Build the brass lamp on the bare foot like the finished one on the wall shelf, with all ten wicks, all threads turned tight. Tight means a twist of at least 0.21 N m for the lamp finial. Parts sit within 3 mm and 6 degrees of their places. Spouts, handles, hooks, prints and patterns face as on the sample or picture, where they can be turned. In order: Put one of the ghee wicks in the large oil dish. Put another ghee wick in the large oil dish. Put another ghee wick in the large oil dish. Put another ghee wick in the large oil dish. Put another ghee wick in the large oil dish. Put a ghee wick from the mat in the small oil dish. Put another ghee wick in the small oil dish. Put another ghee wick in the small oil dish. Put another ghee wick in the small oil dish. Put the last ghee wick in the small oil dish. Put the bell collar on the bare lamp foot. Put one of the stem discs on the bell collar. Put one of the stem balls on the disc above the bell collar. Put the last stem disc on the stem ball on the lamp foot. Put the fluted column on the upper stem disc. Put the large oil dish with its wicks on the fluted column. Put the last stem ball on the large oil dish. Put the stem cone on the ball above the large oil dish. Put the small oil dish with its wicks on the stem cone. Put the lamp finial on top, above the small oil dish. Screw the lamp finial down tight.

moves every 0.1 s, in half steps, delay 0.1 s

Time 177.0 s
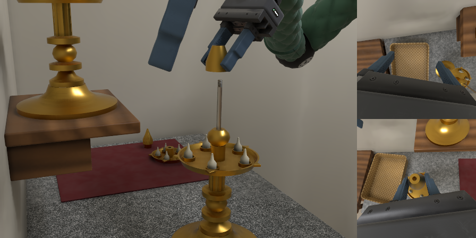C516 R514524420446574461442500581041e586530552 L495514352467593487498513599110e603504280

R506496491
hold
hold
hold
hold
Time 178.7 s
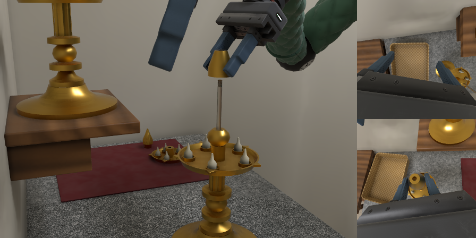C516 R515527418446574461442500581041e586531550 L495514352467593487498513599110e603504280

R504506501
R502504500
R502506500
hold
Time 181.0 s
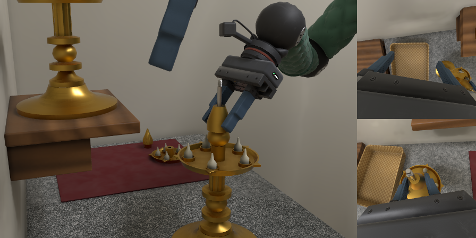C516 R515550418445574461442500581047e596537552 L495514352467593487498513599110e603504280

R502498500
hold
R509490506
R521474514
R534464536500504500500
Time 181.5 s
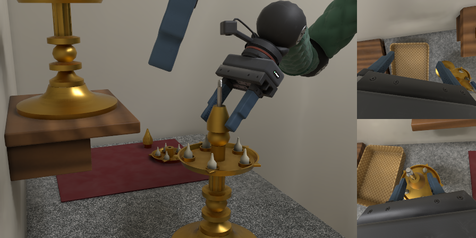C516 R516549419445574461442500581054e596536552 L495515352467593487498513599110e603504280

R544462563502510500500e520476551
R546480588502516500500e539472568
R537508600500522500500e557474570
R528530608500526500500e571476572
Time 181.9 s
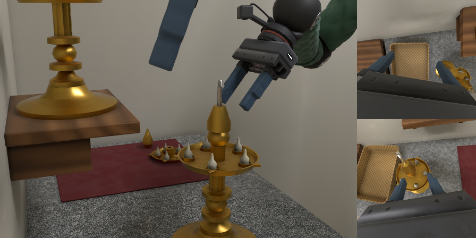C516 R524544433442574466449500586054e602532563 L495514352467593487498513599110e603503280

R526538610500528500500e572472568
R526540610500528500500e571468563
R524538609500530500500e569466561
R524538609500530500500e566462556
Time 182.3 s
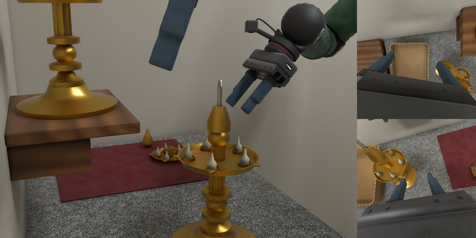C516 R529551455437574477467500594054e618525578 L495514352467593487498513599110e603504280

R524538607502528500500e561462553
R520540610502528500500e558460548
R511542612502530500500e550464539
R493544608500532500500e538472528
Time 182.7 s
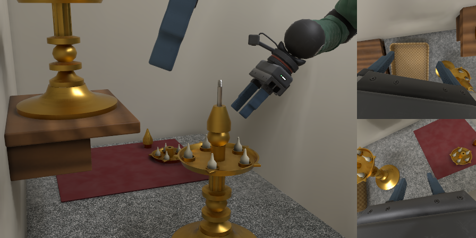C516 R533560478434574491486500599054e632516591 L495514352467593487498513599110e603504280

R474546603500532500500e523486514
R454542593502532500500e509504498
R437542585502530500500e496520484
R426540578500530500500e487530476
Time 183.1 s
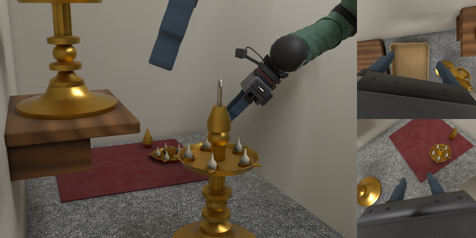C516 R526570499433574506509500600054e638511596 L495514352467593487498513599110e603503280

R426538574500528500500e481536470
R424538573502528500500e475538467
R426538574502528500500e472540464
R426538574500528500500e469540461
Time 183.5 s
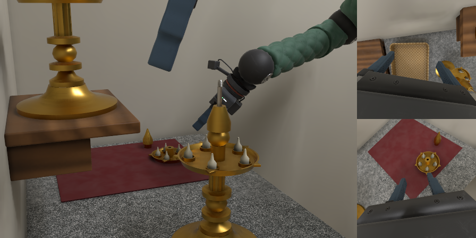C516 R510579515436574519529500596054e636517591 L495514352467593487498513599110e603504280

R426538572500528500500e465542458
R434538564500524500500e466540456
R448540551502520500500e469536459
R467538533502514500500e476530465
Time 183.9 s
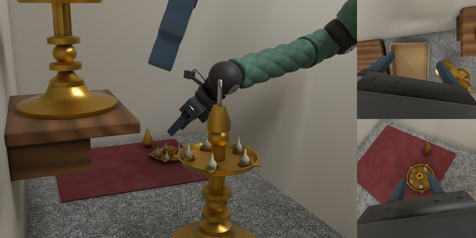C516 R495588530441575531546500589054e631524584 L495514352467593487498513599110e603504280

R483530516
R495518505500502502500
hold
hold
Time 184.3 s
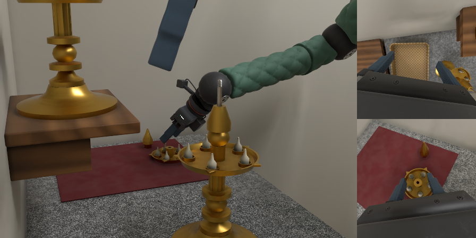C516 R491594534442574534550500586054e629527580 L495514352467593487498513599110e603504280

hold
hold
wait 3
R503494497
hold
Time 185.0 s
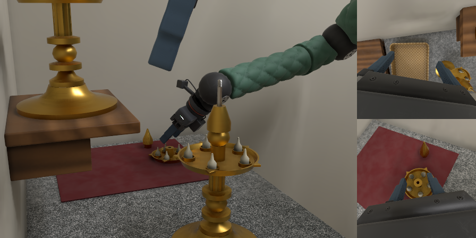C516 R491594533442574534550500586054e629528580 L495514352467593487498513599110e603504280

hold
hold
R502496500500500500477
hold
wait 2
